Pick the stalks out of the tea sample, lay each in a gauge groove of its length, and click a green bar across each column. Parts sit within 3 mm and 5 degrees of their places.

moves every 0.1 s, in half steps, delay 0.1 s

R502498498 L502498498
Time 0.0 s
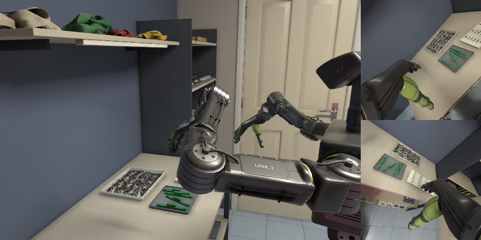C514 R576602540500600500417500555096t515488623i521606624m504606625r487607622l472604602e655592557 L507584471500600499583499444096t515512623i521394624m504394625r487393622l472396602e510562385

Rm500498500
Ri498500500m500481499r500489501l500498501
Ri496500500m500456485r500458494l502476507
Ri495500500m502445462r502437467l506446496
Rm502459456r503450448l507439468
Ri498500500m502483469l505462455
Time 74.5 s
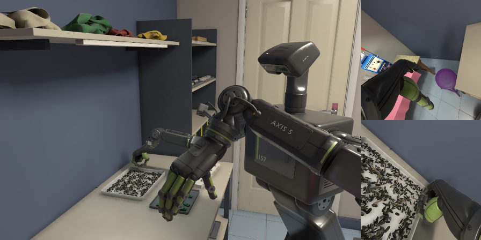C514 R446657607500600500402500522000t518538606i520553608m507544566r490542558l479541553e535613570 L503577379501600500588499548096t515512623i521394624m504394625r487393622l472396602e580555341

R601482517500504500500
R605492519500504500500
R605498517500504500500
R605500517500504498500
R605500517
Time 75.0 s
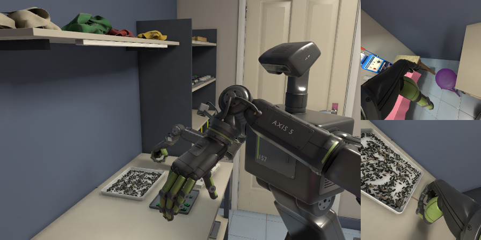C514 R473653612499600501403499526000t518538606i520553608m507544566r490542558l479541553e558620570 L503577379501600500588499548096t515512623i521394624m504394625r487393622l472396602e580555341

R605500517498504498500
R603498517
R602498515500504500500
R603500517500504500500
R605500517
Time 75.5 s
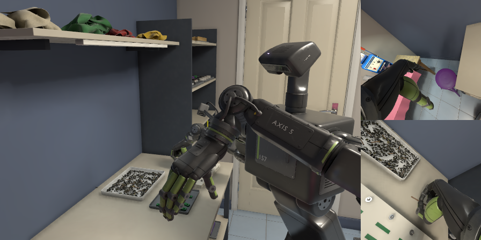C514 R501654616500600501404499529000t518538606i520553608m507544566r490542558l479541553e579622565 L503577379501600500588499548096t515512623i521394624m504394625r487393622l472396602e580555341

R605498517500504500500
R602498515
R602500515500504498500
R603502517
R596510515500504500500
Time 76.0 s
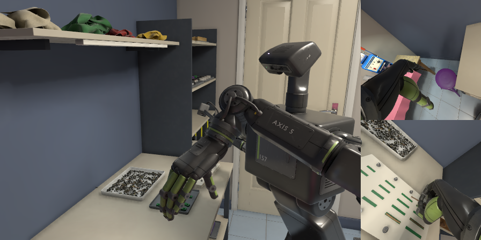C514 R529654621500600501405500532000t518538606i520553608m507544566r490542558l479541553e596621558 L503577379501600500588499548096t515512623i521394624m504394625r487393622l472396602e580555341

R584520512
R554530506
R526530503
R508520500498500498500
hold
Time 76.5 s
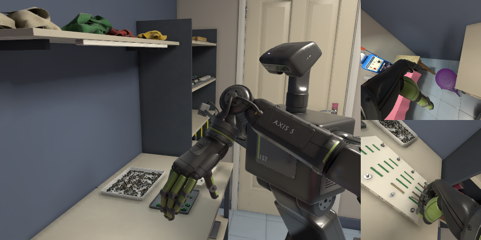C514 R544660624500600500406499534000t518538606i520553608m507544566r490542558l479541553e603620553 L504577379501600500588499548096t515512623i521394624m504394625r487393622l472396602e580555341

hold
hold
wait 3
R498498498
hold
hold
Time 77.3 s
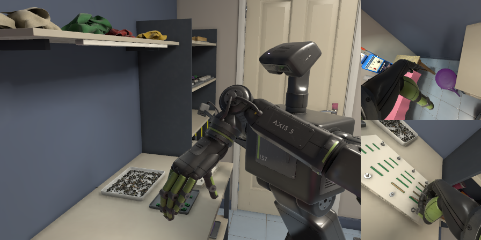C514 R544661624500600500406500534000t518538606i520553608m507544566r490542558l479541553e602620553 L503577379501600500588499548096t515512623i521394624m504394625r487393622l472396602e580555341

hold
R490490504502502500500
R478482509502504500500
R460486515500508500500
R453496521500508500500
R462506515500506500500
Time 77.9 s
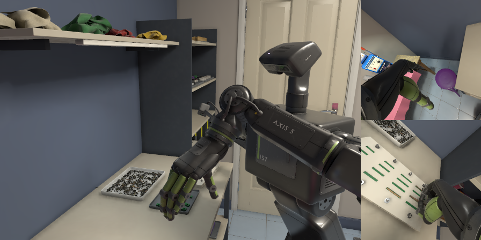C514 R539658626500600500407500537000t518538606i520553608m507544566r490542558l479541553e600620556 L504577379501600500588499548096t515512623i521394624m504394625r487393622l472396602e580555341

R480512507
R494508500
R500502498
hold
R502498498
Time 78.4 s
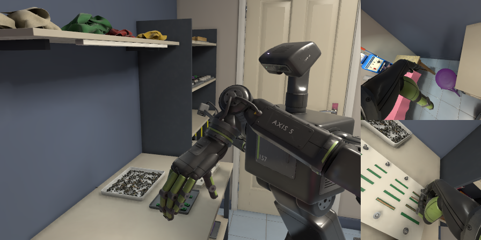C514 R534661628500600500408500539000t518538606i520553608m507544566r490542558l479541553e596621558 L503577379501600500588499548096t515512623i521394624m504394625r487393622l472396602e580555341

hold
hold
R502504500500502500500
R504510500
R502512498
R500510498
